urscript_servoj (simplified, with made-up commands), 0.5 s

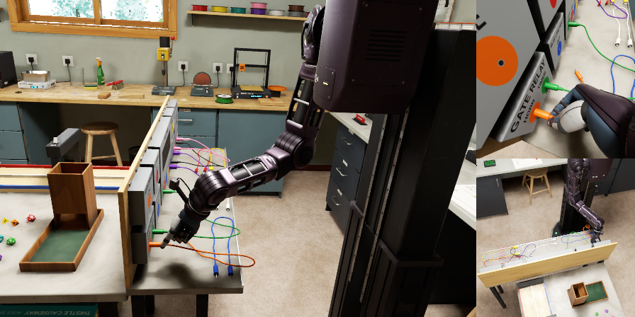R joints 5 1 -32 81 -23 -67 150, 453 -30 77, 61 42 -68, -1 -84 -54, 0, tips 11 34 104, 13 47 106, 6 38 53, -8 35 47, -18 35 42. Torso joints 871. Base. Camera 359 705 611, -10 -92 -38, -100 8 6
servoj([0.0790, 0.0111, -0.5562, 1.4158, -0.3952, -1.1652, 2.6231])
rq_move(255)
set_thumb([0.011, 0.034, 0.104])
set_index([0.013, 0.047, 0.106])
set_middle([0.006, 0.038, 0.053])
set_ring([-0.008, 0.035, 0.047])
set_little([-0.018, 0.035, 0.042])
set_torso([0.871])
set_base([0.000, 0.000, 0.0000])

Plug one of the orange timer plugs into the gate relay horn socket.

servoj([0.0677, 0.0138, -0.5573, 1.4319, -0.4034, -1.1656, 2.6243])
set_thumb([0.013, 0.027, 0.104])
set_index([0.013, 0.052, 0.105])
set_middle([0.006, 0.038, 0.059])
set_ring([-0.009, 0.035, 0.051])
set_little([-0.018, 0.033, 0.047])
